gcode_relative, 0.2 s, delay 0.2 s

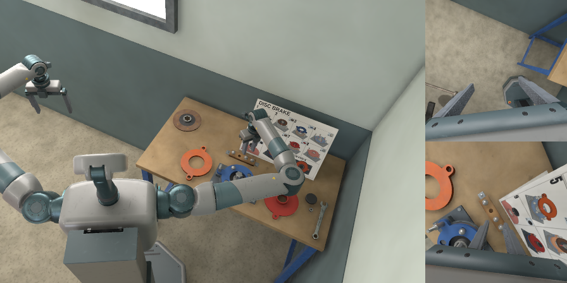R 473 -596 89, -1 0 -100, 35 -94 0, 40. L 595 323 270, 0 0 -100, 0 -100 0, 128. Base. Camera -464 -218 1442, 59 -12 -80, -8 -99 8

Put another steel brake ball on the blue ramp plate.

T1 G91 G1 X0.1 Y-0.2 Z-8.3
